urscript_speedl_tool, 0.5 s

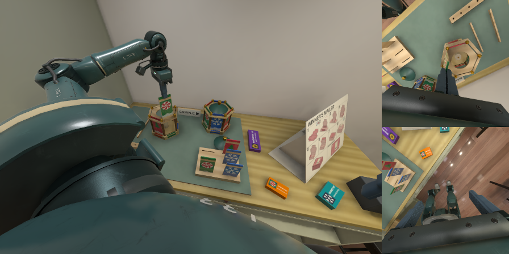R 307 195 25, 0 100 0, 67 0 -74, 110. L -123 303 529, 0 100 0, -55 0 84, 2. Base. Head 48 44. Camera 593, 0 69 72, 100 0 0

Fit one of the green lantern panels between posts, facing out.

speedl(in_tool([0.000, 0.000, 0.000, 0.00, 0.00, 0.00]), a=5) # right
rq_move(0) # right
speedl(in_tool([0.000, 0.000, 0.017, 0.00, 0.00, 0.00]), a=5) # left
rq_move(255) # left
set_base([0.000, 0.000, 0.000])
set_head([0.00, 0.00])
